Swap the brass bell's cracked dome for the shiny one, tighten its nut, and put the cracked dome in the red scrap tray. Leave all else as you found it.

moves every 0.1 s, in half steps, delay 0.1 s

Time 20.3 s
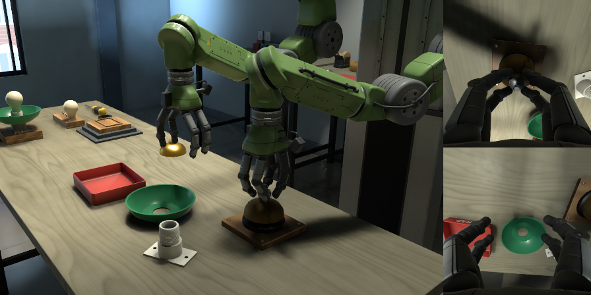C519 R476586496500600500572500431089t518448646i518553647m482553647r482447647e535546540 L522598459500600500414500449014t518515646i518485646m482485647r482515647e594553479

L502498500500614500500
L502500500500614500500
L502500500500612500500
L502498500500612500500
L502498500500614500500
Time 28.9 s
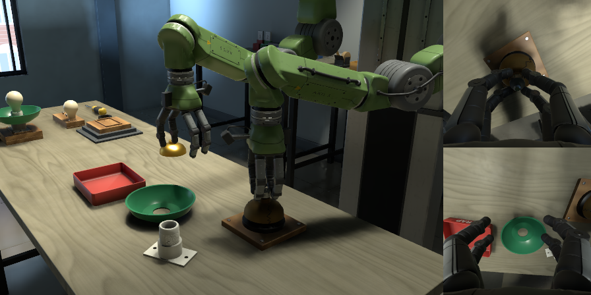C519 R476585496500600500572500431089t518448646i518553647m482553647r482447647e535546540 L521598458501600500485501599010t519513647i518487647m482486647r482513647e595546480

L502500500500490502500t500494500i500506500m500506500r500493500
L504498500500486500500t500494500i500506500m500506500r500494500
L502498500500476500500m500506500
L502500500500444500500t500496498i500506497m500505497r500494497
L504500500500410500500t499492495i500513493m500512493r500488493
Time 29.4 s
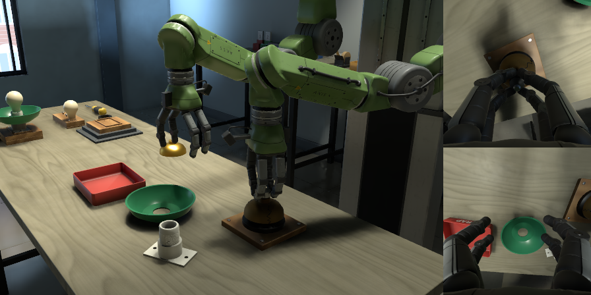C519 R476585496500600500572500431089t518448646i518553647m482553647r482447647e535546540 L521598458500600500473500596000t519507648i518492648m482492648r482508648e595547480

L502500500500392502500t499490493i500516491m500515491r500485491
Re498502498 L502498500500388502500t499488494i500516492m500516492r500485492e498502500
L502496500500386500500t500488494i500517491m500517491r500483491
L502496500500386500500t500487494i500518491m500518491
L502496500500388502500r500482491
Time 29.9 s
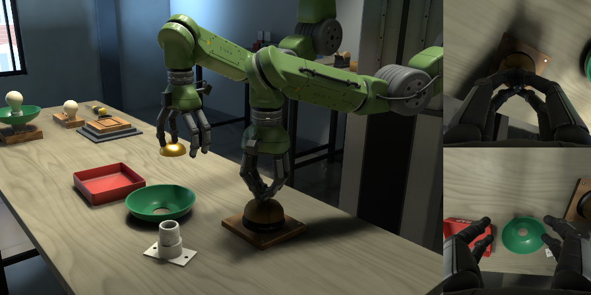C519 R476585496500600500572500431089t518448646i518553647m482553647r482447647e535546540 L521598458500600500406500534000t519506646i518495646m482494646r482505646e594549480

L502496500500388502500
L502496500500388500500i500518490
L502498500500388500500t499487493
L502498500500388500500
L504496500500386500500
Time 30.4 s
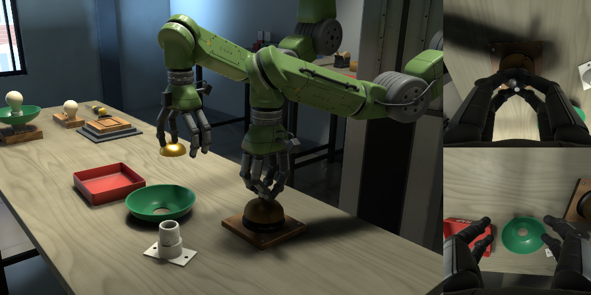C519 R476585496500600500572500431089t518448646i518553647m482553647r482447647e535546540 L521598458500600500429500429000t519505646i518495646m482493646r482504646e594554479

L502496500500388500500
L502498500500388500500
L502496500500388500500
L502496500500388500500
L502496500500388500500
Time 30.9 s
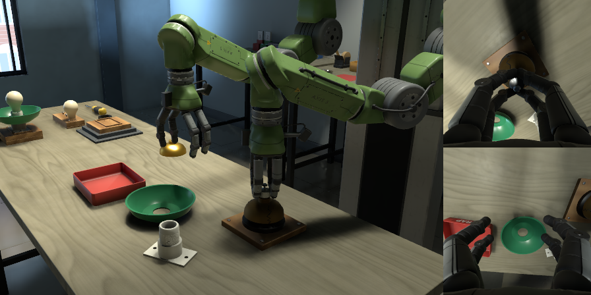C519 R476585496500600500572500431089t518448646i518553647m482553647r482447647e535546540 L521598458500600500525500403000t519505646i518495646m482493646r482504646e593557479

L502496500500388500500
L502498500500388500500
L502498500498386502500
L502496500498386502500
L502496500500388500500
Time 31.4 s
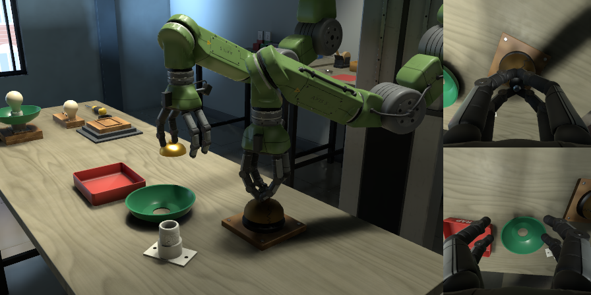C519 R476585496500600500572500431089t518448646i518553647m482553647r482447647e535546540 L522598458500600499596500473000t519505646i518495646m482493646r482504646e592559479

L502498500502388500500
L502496500500388502500
L502496500500388502500
L502496500500396500500
L502496500500434500500
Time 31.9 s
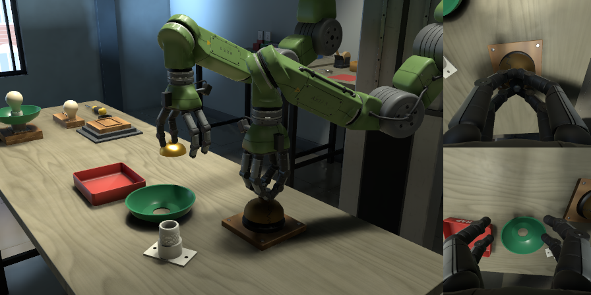C519 R476585496500600500572500431089t518448646i518553647m482553647r482447647e535546540 L521598458500600500579500561000t519506646i518495646m482493646r482504646e592561479

L502498500500474500500
Lt500489494i500515492m500516492r500485492
Lt500487494i500517491m500518491r500483491
Lt499492496i500511495m500511495r500491495
L502496500500504500500t499498499i500503499m500503499r500498499
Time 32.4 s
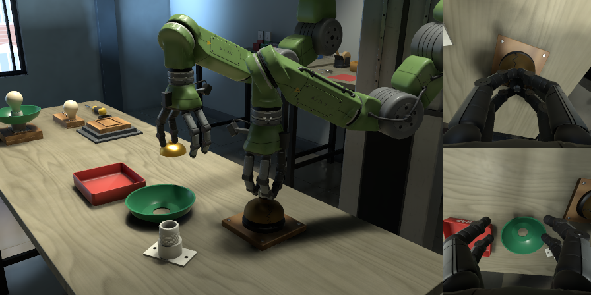C519 R476585496500600500572500431089t518448646i518553647m482553647r482447647e535546540 L521598458500600500558500582000t519506646i518495646m482493646r482505646e591561479

L502498500500508500500t499504501i500496501m500496501r500505501
L502498500500512500500t500508500i500491500m500491500r500509500
L504498500500520500500t500508500i500492500m500492500r500510500
L504498502500554500500i500492500r500509500
L504500502500592500500i500497500r500505500
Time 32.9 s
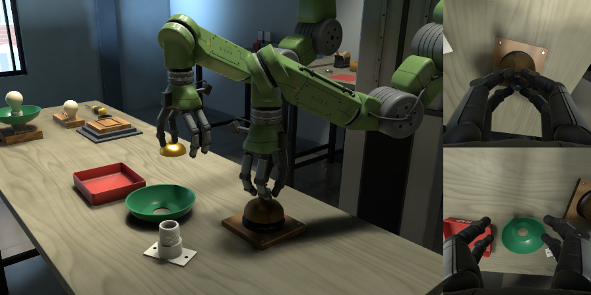C519 R476585496500600500572500431089t518448646i518553647m482553647r482447647e535546540 L522598458500600500574500567012t519514647i518486646m482486646r482515646e591561479

L502498500500610500500r500501500
L502498500500614500500r500499500
L502498500500614500500
L504500500500614500500m500501500
L502498500500612500500
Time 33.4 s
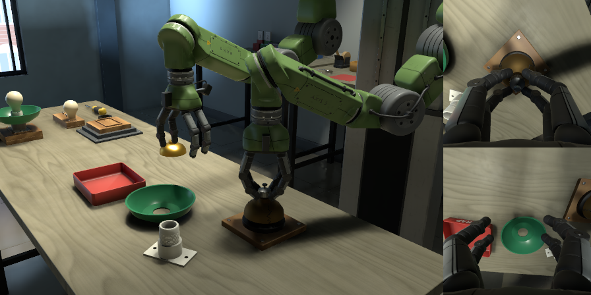C519 R476586496500600500572500431089t518448646i518553647m482553647r482447647e535546540 L521597458500600499598500480014t519515647i518485646m482485646r482515646e592559479

L502498500500612500500
L504498500500614500500
L504500500500614498500
L502500500500614498500
L502498500500614500500
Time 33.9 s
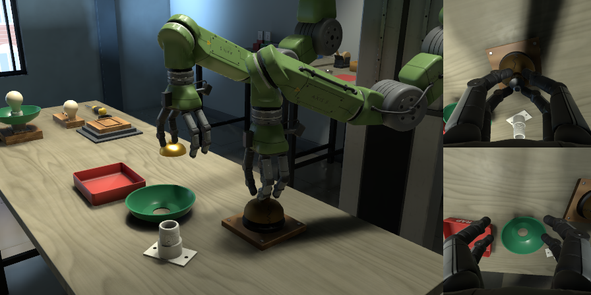C519 R476585496500600500572500431089t518448646i518553647m482553647r482447647e535546540 L522598459501600500532500405014t519515647i518485646m482486646r482515646e593557479

L504498500500612500500
L502498500500612500500
L502498500500614500500
L502498500500614500500
L504500500500614500500
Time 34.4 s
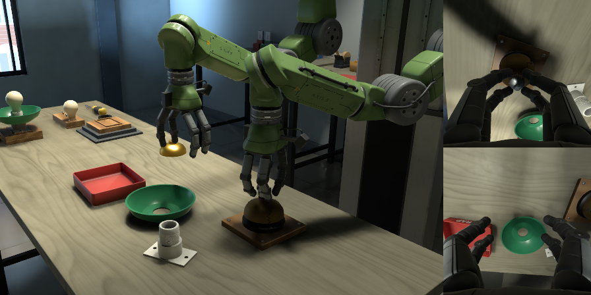C519 R476585496500600500572500431089t518448646i518553647m482553647r482447647e535546540 L521597458500600500434500425014t519515647i518485646m482486646r482515646e593554479

L502498500500614500500
L502498500500612500500
L502498500500612500500
L504500500500614500500
L504498500500614500500
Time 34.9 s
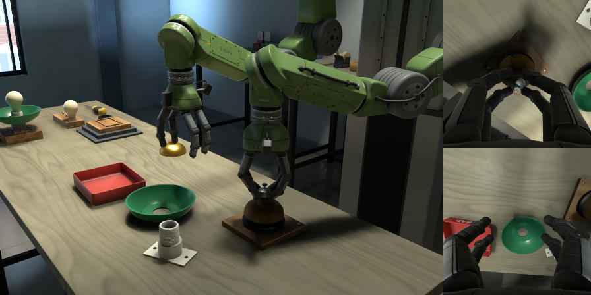C519 R476585496500600500572500431089t518448646i518553647m482553647r482447647e535546540 L521598458500600500405500530014t519515647i518485646m482486646r482515646e594550480

L502498500500612500500
L502498500500614500500
L502498500500614500500
L504500500500606500500
L502498500500566500500
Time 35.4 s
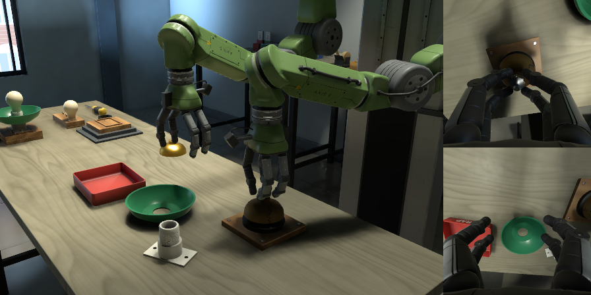C519 R476585496500600500572500431089t518448646i518553647m482553647r482447647e535546540 L521598458500600499468500595014t519515647i518485646m482486646r482515646e595546480

L502498500500524500500
hold
hold
L502498500500496500500t500495500i500504500m500504500r500496500
L502498500500492500500
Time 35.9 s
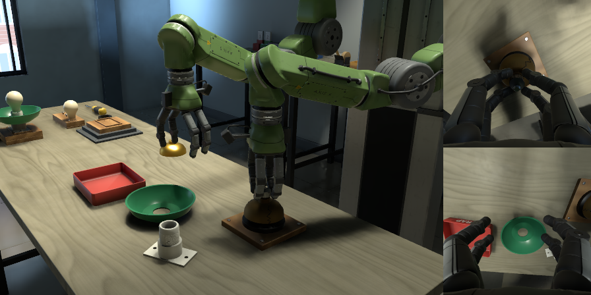C519 R476585496500600500572500431089t518448646i518553647m482553647r482447647e535546540 L521597458500600500486500599013t519514647i518486646m482486646r482515646e595545480

L504500500500490500500t500495500i500504500m500504500
L504500500500490500500t500495500i500504500m500504500r500496500
L502498500500486500500t500495500i500504500m500504500r500496500
L502498500500476500500t500495500i500504500m500504500r500496500
L502500500500444500500t500501500i500505500m500501500r500496500
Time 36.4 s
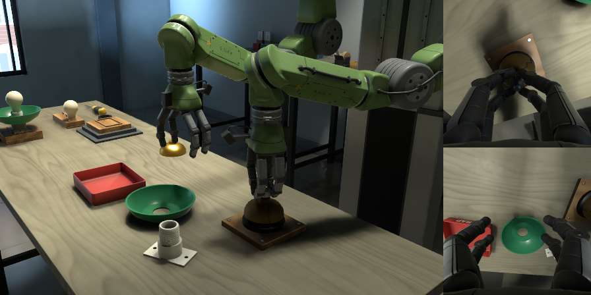C519 R476585496500600500572500431089t518448646i518553647m482553647r482447647e535546540 L521597458500600500475500597001t519508647i518490647m482491647r482510646e595545480

L502500500500410500500i500505500m500500499r500495500
L504498500500392502500t500497499i500502499m500503499r500499500
L504498500500388502500t500490496i500507496m500511495r500493496
L502500500500386500500t500485494i500515492m500518492r500485492
L502498500500386500500t499485493i500519490m500520490r500481490
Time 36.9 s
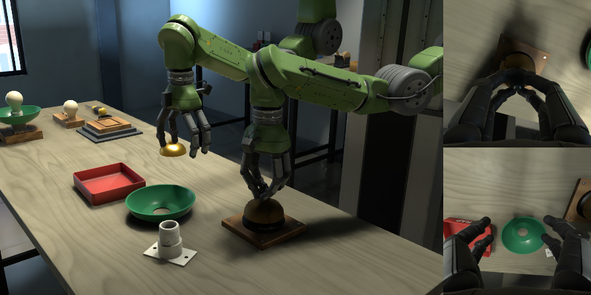C519 R476585496500600500572500431089t518448646i518553647m482553647r482447647e535546540 L522598458500600500406500534000t519505646i518493646m482494645r482506646e594549480

L502498500498388500500r500483491
L502496500500388502500m500518491r500483491
L502496500500388502500
L502496500500388500500
L500496500500388500500t499489494
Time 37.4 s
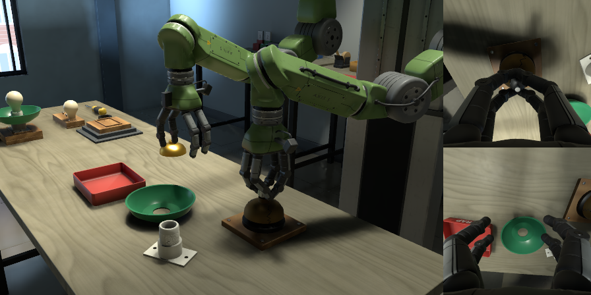C519 R476585496500600500572500431089t518448646i518553647m482553647r482447647e535546540 L522598459500600500416500445000t519502645i518496645m482495645r482506645e594553480

L502498500500388500500
L502496500500388500500
L502498500500388500500
L502498500498386500500
L502496500498386500500
